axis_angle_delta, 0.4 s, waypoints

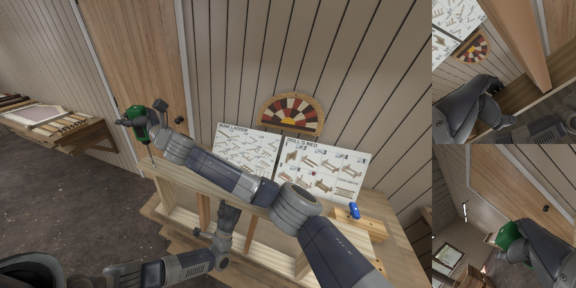R 493 387 1384, -11 99 0, 99 11 4, 1, tips 12 25 127, 23 46 112, 4 36 104, -12 45 116, -40 76 104. L 450 52 1155, 1 2 100, -98 19 0, 63, tips 15 -8 124, 21 -86 125, 4 -86 125, -12 -86 122, -27 -80 109. Base. Head 12 36. Camera 120 19 1604, 79 17 -59, 21 -98 0

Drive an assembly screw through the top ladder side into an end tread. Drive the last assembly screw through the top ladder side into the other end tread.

right position: 0.0 -0.1 -0.4; rotation: 0.69 0.25 -0.68 1.0; gripper: 0.0; thumb: -0.1 2.5 -0.5; index: -0.4 -0.9 -0.6; middle: -0.2 -1.3 -1.5; ring: 0.1 -0.5 -0.2; little: 0.0 0.0 0.1
left position: 0.0 0.1 0.1; rotation: -0.09 0.55 0.83 0.2; gripper: 4.8; thumb: 0.6 -6.3 -2.7; index: 0.0 3.7 -0.8; middle: 0.1 2.1 -0.4; ring: 0.0 0.9 -0.1; little: 0.0 0.0 0.0
base: 0.0 0.0 0.0
